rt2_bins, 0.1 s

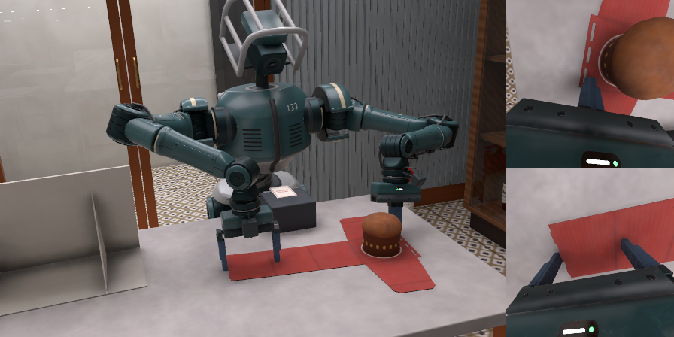R 476 -169 14, 2 2 -100, 6 100 2, 110. L 466 200 16, 27 -13 -95, -13 -99 10, 0. Base. Camera 1455 -384 571, -92 22 -32, 25 97 -6

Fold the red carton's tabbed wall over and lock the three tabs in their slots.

0 128 128 129 127 122 129 4 128 128 128 128 128 128 255 128 128 128
